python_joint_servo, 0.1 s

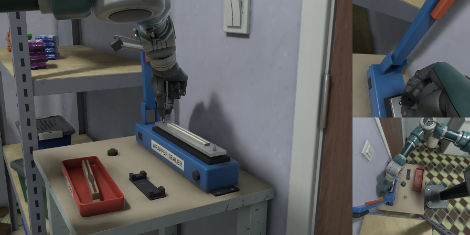R joints 95 26 -109 83 -95 39 -160, 635 28 108, 0 0 -100, 74 68 0, 18, tips 15 31 123, 24 65 125, 6 64 124, -10 43 56, -22 42 51. Torso joints 714. Base. Camera 117 -815 350, 53 81 -26, 84 -55 -1
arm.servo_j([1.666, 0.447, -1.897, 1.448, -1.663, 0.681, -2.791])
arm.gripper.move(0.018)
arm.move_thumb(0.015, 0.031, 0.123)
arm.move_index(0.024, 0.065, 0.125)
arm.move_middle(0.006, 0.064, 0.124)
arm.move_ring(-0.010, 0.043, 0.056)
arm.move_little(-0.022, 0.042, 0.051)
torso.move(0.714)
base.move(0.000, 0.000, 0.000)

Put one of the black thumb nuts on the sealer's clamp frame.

arm.servo_j([1.658, 0.445, -1.901, 1.447, -1.674, 0.673, -2.784])
arm.gripper.move(0.003)
arm.move_thumb(0.016, 0.045, 0.119)
arm.move_index(0.023, 0.058, 0.123)
arm.move_middle(0.006, 0.057, 0.121)
